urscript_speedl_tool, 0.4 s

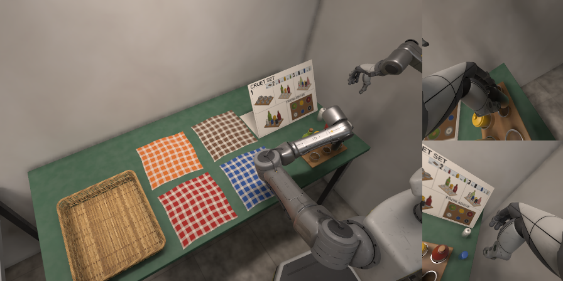R 670 863 1015, 0 100 0, -25 0 97, 54, tips 13 16 134, 25 86 135, 7 86 135, -11 87 131. L 589 1032 827, 0 100 -1, -85 -1 -53, 30, tips 15 -27 134, 25 -73 136, 6 -74 135, -11 -67 131. Base. Camera 1165, -1 78 63, 100 1 0

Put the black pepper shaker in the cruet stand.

speedl(in_tool([0.000, 0.000, 0.000, 0.00, 0.00, 0.00]), a=5) # right
rq_move(123) # right
set_thumb([0.000, 0.000, 0.000]) # right
set_index([0.000, 0.000, 0.000]) # right
set_middle([0.000, 0.000, 0.000]) # right
set_ring([0.000, 0.000, 0.000]) # right
speedl(in_tool([-0.032, -0.122, 0.014, 0.00, 0.00, 0.01]), a=5) # left
rq_move(217) # left
set_thumb([0.000, 0.000, 0.000]) # left
set_index([0.000, 0.000, 0.000]) # left
set_middle([0.000, 0.000, 0.000]) # left
set_ring([0.000, 0.000, 0.000]) # left
set_base([0.000, 0.000, 0.000])
